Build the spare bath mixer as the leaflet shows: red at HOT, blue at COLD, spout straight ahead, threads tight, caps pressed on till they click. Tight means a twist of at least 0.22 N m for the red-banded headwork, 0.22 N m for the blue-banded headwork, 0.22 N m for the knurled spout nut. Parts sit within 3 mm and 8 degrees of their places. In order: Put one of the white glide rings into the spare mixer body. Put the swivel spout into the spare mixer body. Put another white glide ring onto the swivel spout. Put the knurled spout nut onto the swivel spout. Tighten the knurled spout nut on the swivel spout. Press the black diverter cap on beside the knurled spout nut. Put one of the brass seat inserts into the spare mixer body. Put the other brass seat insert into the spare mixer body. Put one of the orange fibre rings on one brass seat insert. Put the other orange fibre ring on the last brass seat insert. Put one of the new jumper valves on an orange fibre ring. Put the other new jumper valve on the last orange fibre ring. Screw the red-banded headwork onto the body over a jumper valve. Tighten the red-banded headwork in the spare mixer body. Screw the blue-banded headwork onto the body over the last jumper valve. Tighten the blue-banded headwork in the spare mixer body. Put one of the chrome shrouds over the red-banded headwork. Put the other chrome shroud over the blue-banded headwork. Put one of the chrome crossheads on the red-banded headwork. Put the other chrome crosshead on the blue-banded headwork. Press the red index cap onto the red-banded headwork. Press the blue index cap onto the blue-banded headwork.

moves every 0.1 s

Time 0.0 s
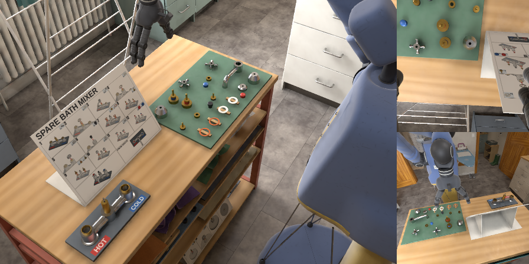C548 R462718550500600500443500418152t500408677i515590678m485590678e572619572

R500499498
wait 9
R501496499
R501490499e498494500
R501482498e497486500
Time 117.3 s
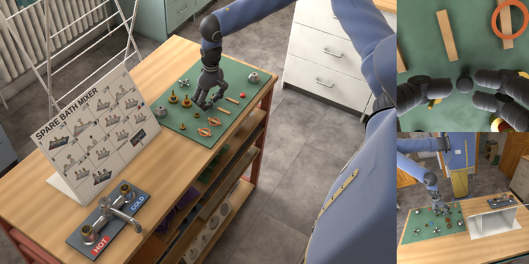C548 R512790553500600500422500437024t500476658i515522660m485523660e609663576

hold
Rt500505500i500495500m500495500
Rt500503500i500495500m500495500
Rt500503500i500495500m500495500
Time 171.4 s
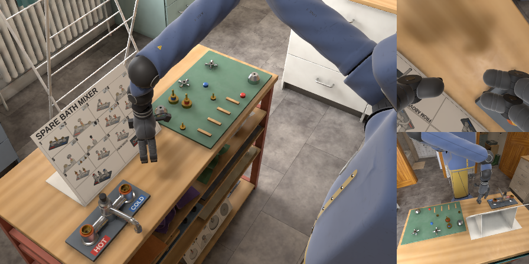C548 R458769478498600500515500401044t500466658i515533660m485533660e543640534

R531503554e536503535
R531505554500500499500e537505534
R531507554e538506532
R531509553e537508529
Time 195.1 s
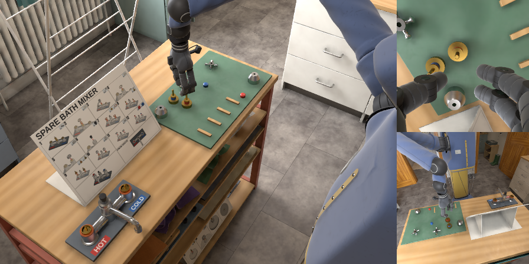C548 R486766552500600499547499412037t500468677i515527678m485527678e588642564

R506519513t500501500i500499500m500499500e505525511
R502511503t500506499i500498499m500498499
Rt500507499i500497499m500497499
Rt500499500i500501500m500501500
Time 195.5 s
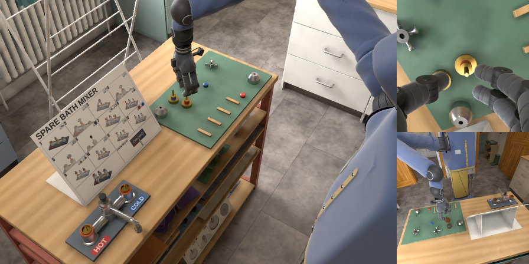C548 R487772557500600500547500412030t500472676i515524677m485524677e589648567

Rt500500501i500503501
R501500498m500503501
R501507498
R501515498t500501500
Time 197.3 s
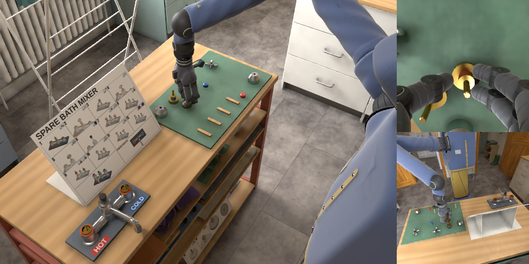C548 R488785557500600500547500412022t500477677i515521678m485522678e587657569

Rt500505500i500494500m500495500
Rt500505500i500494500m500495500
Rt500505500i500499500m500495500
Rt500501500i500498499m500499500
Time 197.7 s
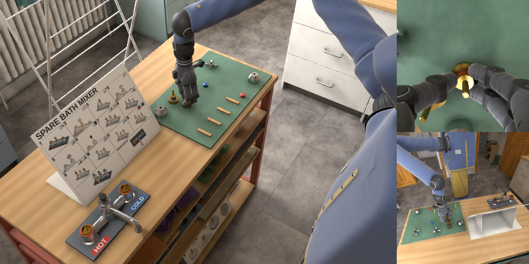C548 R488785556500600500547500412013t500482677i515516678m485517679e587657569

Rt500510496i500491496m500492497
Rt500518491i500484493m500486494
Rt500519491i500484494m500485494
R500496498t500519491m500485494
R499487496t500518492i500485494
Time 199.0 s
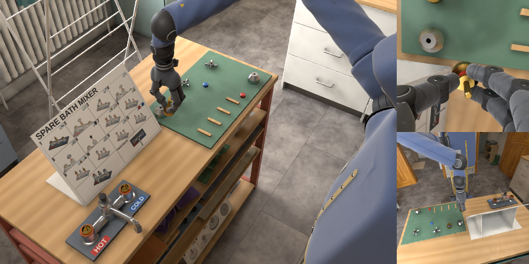C548 R471763522500600501590500456007t500485675i515514678m485515677e570640555

R474479442499465500500e464482468
R473480442499465500500e464483466
R473481442500466500500e465484464
R473482441500466500500e465485462
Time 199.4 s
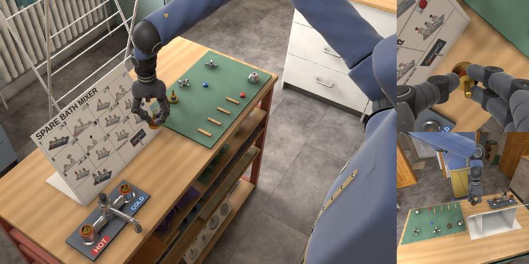C548 R459756498500600501600500506007t500485675i515514678m485515677e555632540

R473483441499465500500e466486460
R473483441499465500500e467486458
R473485441500465501500e468487455
R473486441500466501500e469489453
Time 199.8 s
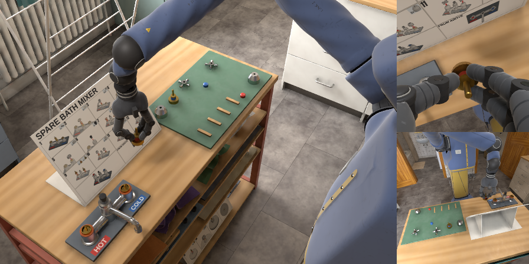C548 R447750474500600501584500554007t500485675i515514678m485515677e541625522

R473487440499465500500e470490450
R472488440499465500500
R472490440500465501500
R472492440500465501500
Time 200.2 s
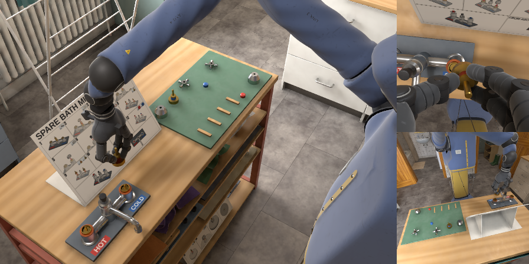C548 R434746449500600500547499588007t500485675i515514678m485515677e529620499

R473494441499466501500
R473497441499466501500
R473501441500466501500
R472508440500465501500e474516440
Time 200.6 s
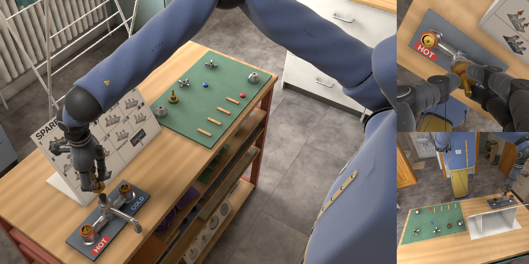C548 R423746424500600500498500600007t500485675i515513677m485515677e519619475

R474517443500467500500e474527448
R479530454499475500500e473540464
R485537466499484501500e477540475
R492535483500492501500e485532488
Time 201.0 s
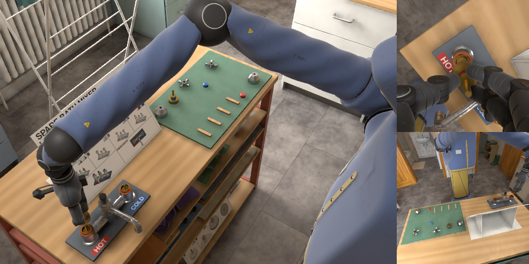C548 R414759406501600500466500594007t500485675i515513677m485515677e508632457

R498525494e491521496
R502513500
hold
hold
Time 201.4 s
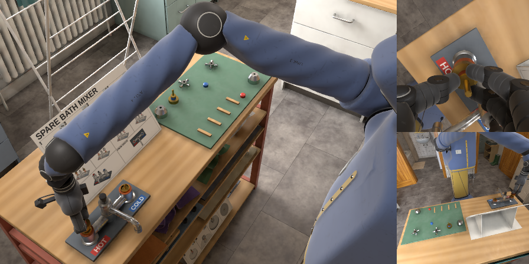C548 R414764406501600500465500594007t500485675i515513677m485515677e506637456

R501498500500500501500
hold
hold
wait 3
R502499501
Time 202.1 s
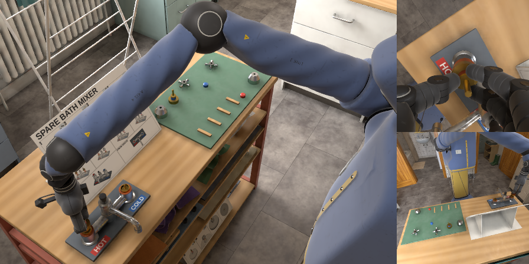C548 R413764406500600500465500594007t500485675i515513677m485515677e506637456

hold
Rt500524488m500478490
hold
hold
R502498499501500501500
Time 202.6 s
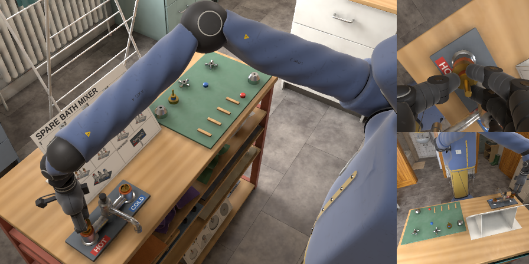C548 R414764406500600500465500594007t500485675i515513677m485515677e506637457

R503498498504500502500e499502495
R504499498505500503500
R503501498e496509499
R502502499e496512503
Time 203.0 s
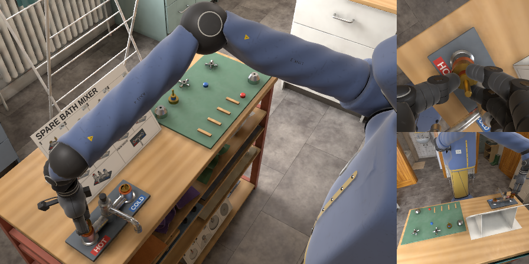C548 R414765406497600505465494594007t500485675i515513677m485515677e506637456

R501503500
R501503500
R501502500
R501502500
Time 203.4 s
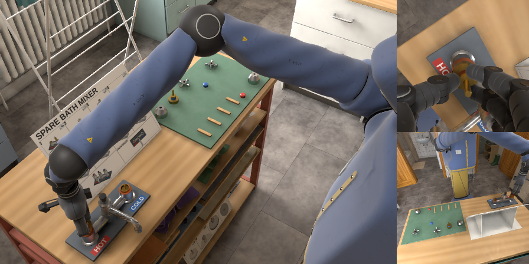C548 R414767406497600505465494594007t500485675i515513677m485515677e505639457

R501503500
R501503499
R501503499
R501502500
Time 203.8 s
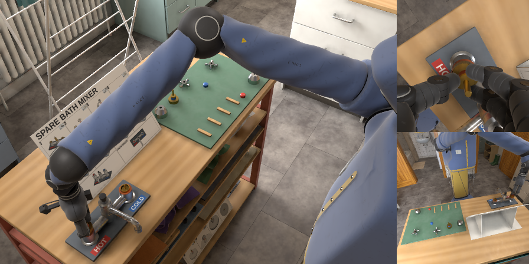C548 R414769406497600505465494594007t500485675i515513677m485515677e505640456

R501502500
R501503499
R501503499
R501502500
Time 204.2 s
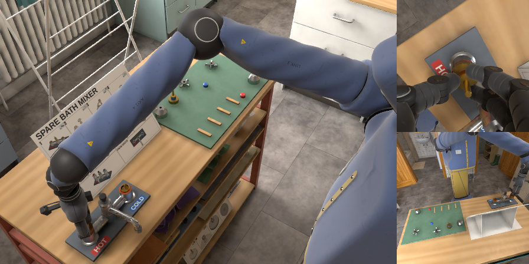C548 R414770406497600505465494594007t500485675i515513677m485515677e505641456

R501501500
hold
hold
R501501499500505500500e496513504
R500501499500512500500e494521508
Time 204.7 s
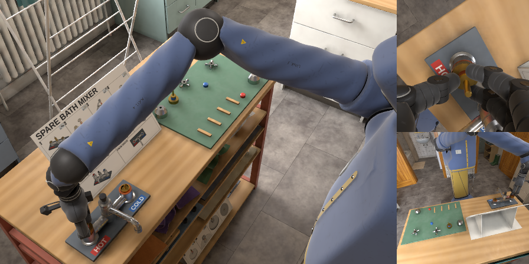C548 R414770406497600505467494594007t500485675i515513677m485515677e504643457

R500501500500522500500
R500501500500532500500e494517498
R499501499500543500500
R498501500500553500500
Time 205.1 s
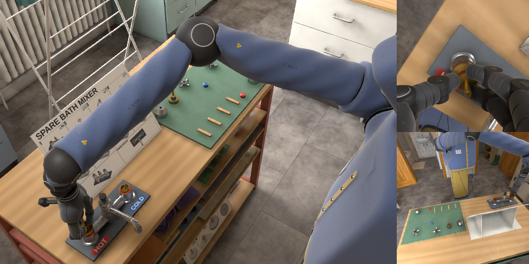C548 R414770406499600506510494599007t500485675i515513677m485515677e502649459

R498501501500557500500
R499501501500558500500
R499501501501557500500
R500501501501557500500
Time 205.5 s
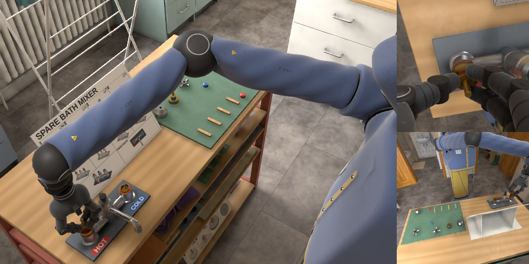C548 R413770406504600504580495560007t500485675i515513677m485515677e500660460

R500501501500555500500
R500501502500554500500
R501501502500552500500
R502501501500550500500e498517508
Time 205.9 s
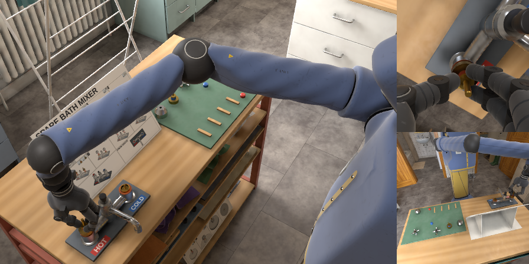C548 R413770407505600500599495486007t500485675i515513677m485515677e499668465

R502501501500549500500
R502501501500549500500e500511510
R502501500500549500500
R503501500500548500500e501508511
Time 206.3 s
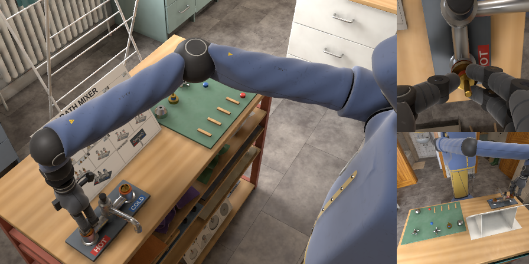C548 R414770408504600497567495426007t500485675i515513677m485515677e500672470

R503501500500548500500
R503501499500548500500e501509510
R503501499500548500500
R503501498500547500500e501509508
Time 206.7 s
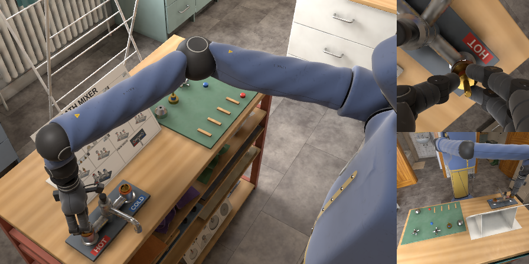C548 R414771408501600495504495400007t500485675i515513677m485515677e501675476

R503501498500547500500
R503501498500547500500e500506504
R502501497500547500500
R502501497500547500500e500503501
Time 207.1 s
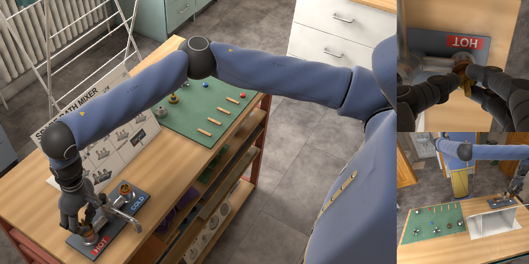C548 R415771408497600495441494419007t500485675i515513677m485515677e501677479

R502501497500547500500e500503500
R502501497500547500500e499501497
R501501496500548500500e499500495
R501501496500548500500e498498492
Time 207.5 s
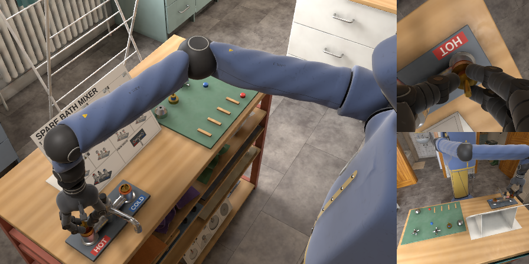C548 R415771407494600498403494475007t500485675i515513677m485515677e501676479

R501501496500548500500e498498491
R500501497500543500500e498498491
R501501498500526500500
hold
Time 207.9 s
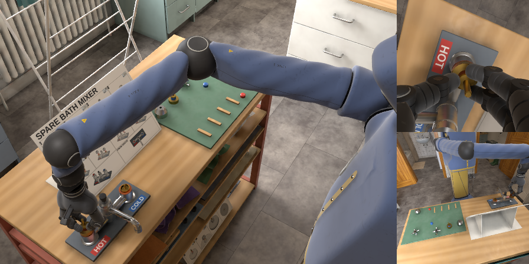C548 R415771407494600501405494530007t500485675i515513677m485515677e501675477

R501501499
hold
R501498499
hold
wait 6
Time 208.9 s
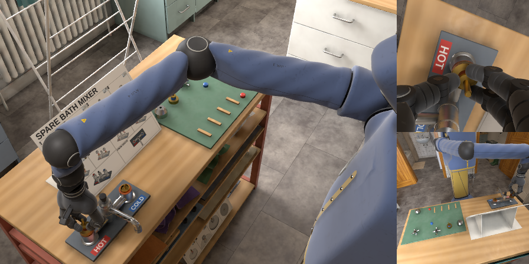C548 R415771407494600501405494531007t500485675i515513677m485515677e501675477

R501500499t500521490i500483493m500480491e500500499
R501501499500499500500t500509497i500493498m500492497e500497498
R501501499500498500500t500499500i500501500m500501500e500494497
R501502499500497499500t500498500i500502500m500502500e500492495
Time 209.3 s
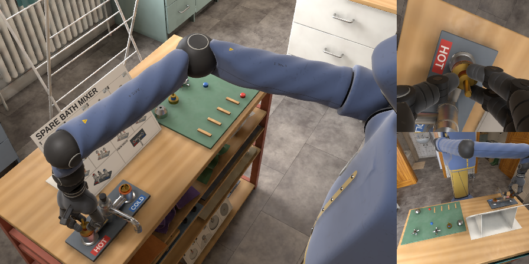C548 R415771407494600501405494530010t500483676i515514678m485517678e501672476

R500502500500494497500t500497500i500503500m500503500e499488489
R499501500500487494500t500497500i500503500m500504500
R498500500500472495500t500492500i500509500m500507500
R499499501500458498500t500492500i500509500e500488490
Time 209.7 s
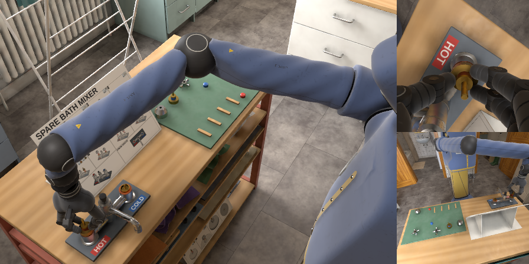C548 R414772407500600500400500501022t500477676i515520678m485522678e500668471

R500498501500450500500t500495500i500507500m500504500
R501498500500448500500
R501498500500448500500
R500498501500447500500i500499500e503482493
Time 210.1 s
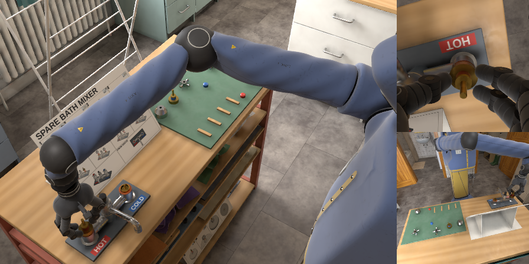C548 R414771407500600500427500432029t500474676i515525678m485525678e501661469

R500499501499447500500i500499500
R501498500499446500500
R501499500500445500500e503481488
R500499500500445500500
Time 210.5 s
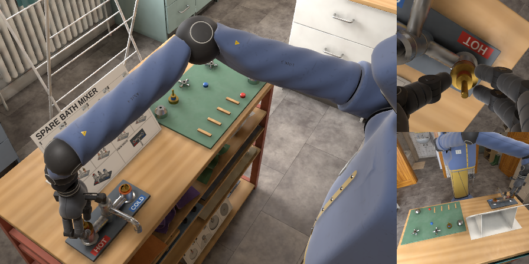C548 R414771407500600500498500400028t500474676i515524678m485525678e502652465

R500498499500444500500
R500499499499443500500e504480484
R500499500499443500500
R500498500500442501500
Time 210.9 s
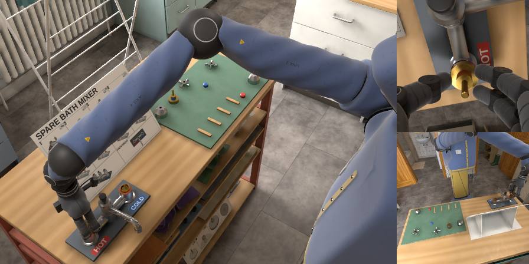C548 R414772407501600500572500431028t500474676i515524678m485525678e504643458

R501498499500443501500
R502499499500450500500e505484481
R501499499499456500500
R500498499499458500500e501497493
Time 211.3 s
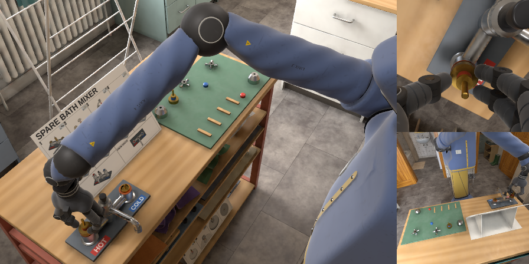C548 R414772407500600500600500496028t500474676i515524678m485525678e507634451

R501499499499459500500e499502498
R501499500500459500500e499504501
R502499500500459501500e498505502
R502499499500459501500e498504501
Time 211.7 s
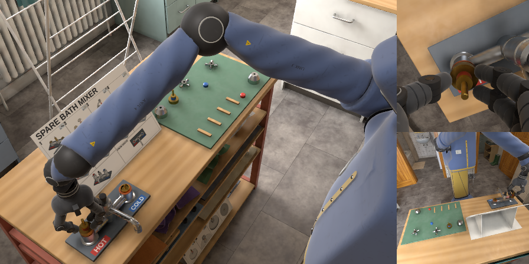C548 R414772407500600500585500553028t500474676i515524678m485525678e507634451

R502499499500459500500e498504499
R501498498500459500500e498503498
R501499499500458500500e498505500
R502499499500458500500e498505500
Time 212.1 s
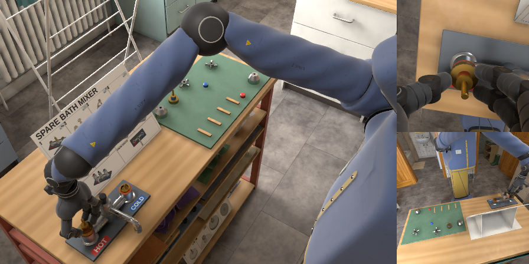C548 R414772406500600500539500592028t500474676i515524678m485525678e507634451

R502499499500459500500e498505501
R502498499499459500500e499501498
R502499499499459500500e499502498
R502499499500458500500e499503498
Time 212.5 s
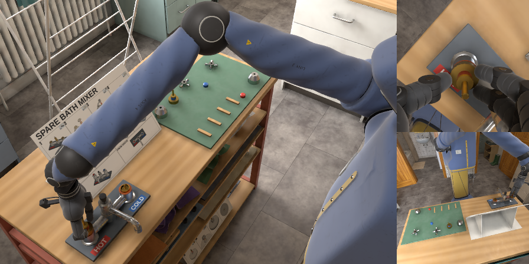C548 R414772406500600500480500598028t500474676i515524678m485525678e507634450

R503499499500459500500e498505501
R503498499500465500500e497506503
R502499500500480500500
Rt500500501
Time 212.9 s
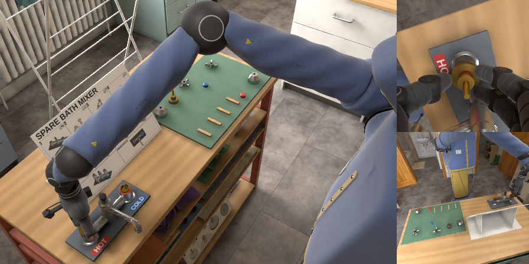C548 R415772406500600500443500582028t500474676i515525678m485525678e507634451

hold
hold
hold
Rt500503500i500498500m500499501e497508503
R501499499500501500500t500506500i500495500m500496501
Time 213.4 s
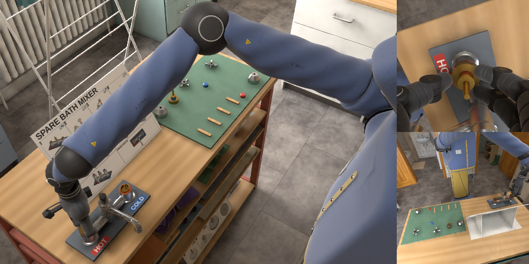C548 R415772406500600500443500582027t500475677i515524678m485525678e507635452

R501499500500502500500i500499500m500500501
Rt500506500m500501500
R502499499500502500500t500506500i500501500
R501499499500502500500t500506500
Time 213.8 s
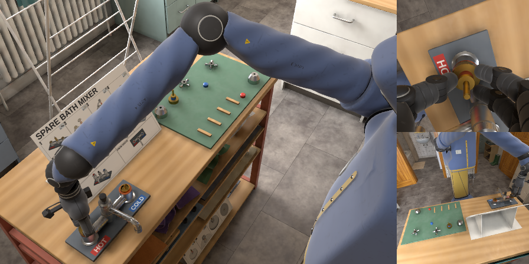C548 R415772406500600500446500584020t500483677i515525679m485525679e507635452

R501499500500502500500t500506500
R501499500500504500500t500504498i500495499m500495499
R500499500500510500500t500507496i500491498m500492498
R500499500500518500500t500512494i500487496m500488496
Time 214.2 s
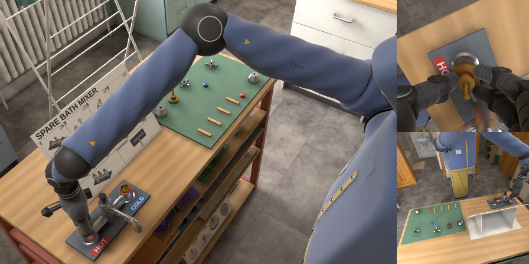C548 R415772406500600500455500589018t500484677i515524679m485524678e506636453

R500499499500534500500t500513494m500488496
R499499499500549500500
R499499499500555500500
R499499500500557500500
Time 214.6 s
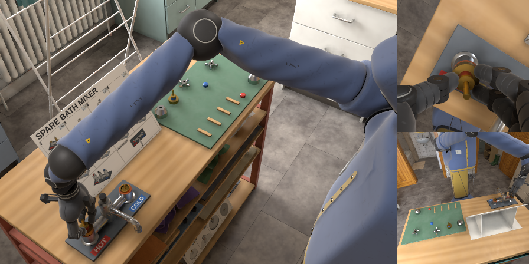C548 R414772406500600500522500597018t500484676i515524679m485524678e504644458

R499499500500557500500
R499499500500557500500
R499499500500556500500
R499499501500555501500
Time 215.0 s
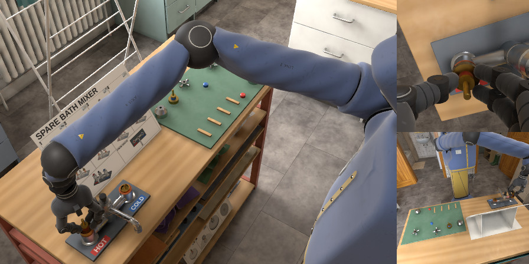C548 R413772406501600501587499550017t500484676i515524679m485524678e502654463

R500499501500554501500
R500499501500554501500
R501499501500553501500
R501499501500553501500
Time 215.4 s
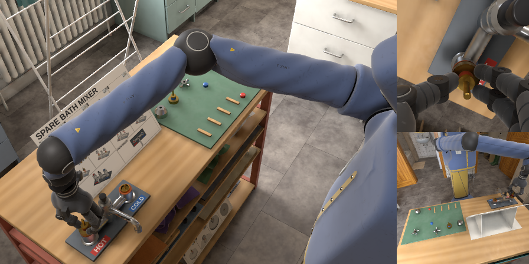C548 R413772407501600500597499474017t500484676i515524679m485524678e500663468

R501499501500552501500
R502499501500552501500
R502499500501551501500
R502499500501551500500e498515500
